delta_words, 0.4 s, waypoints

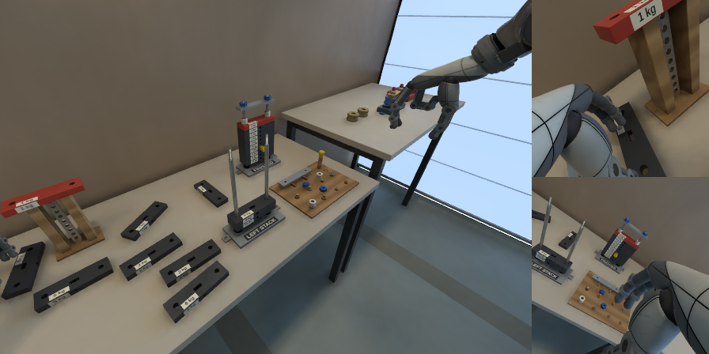R 322 203 464, 0 100 0, -59 0 81, 61, tips 12 12 134, 26 90 136, 7 90 136, -11 43 71. L -642 506 322, 14 99 8, 48 0 -88, 62, tips 12 -12 134, 25 -89 135, 7 -90 135, -11 -44 72. Base. Head -11 36. Camera 575, 0 59 81, 100 0 0

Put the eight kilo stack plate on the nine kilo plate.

R right 0 open 1t500500501i500501500m500500500r500500500 L left 5 away 7 tipnear 1 cw 25 tipleft 4 close 1t500500500m500500500r500500500 B500500500
